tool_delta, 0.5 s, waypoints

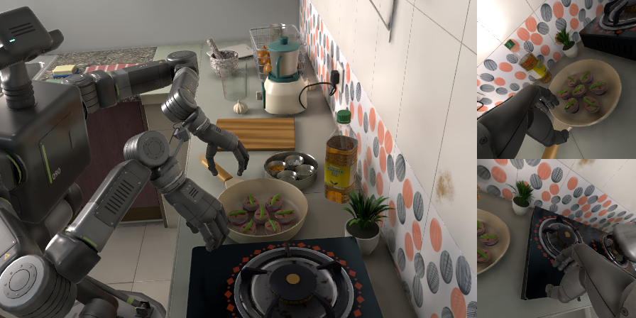R -111 651 734, -3 99 10, 90 7 -44, 38, tips 15 20 124, 21 73 126, 4 73 125, -12 73 122, -28 78 109. L -78 713 1048, 5 100 -4, -99 6 12, 53, tips 15 -12 124, 21 -80 125, 4 -79 125, -12 -80 122, -28 -81 109. Base. Camera 1631, -4 54 84, 100 7 0

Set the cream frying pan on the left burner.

R574538515502509522485t500508500i500493499m500494500r500494500l500492500 L468515498498494473496t500497500i500501500m500501500r500501500l500500500 B500500500
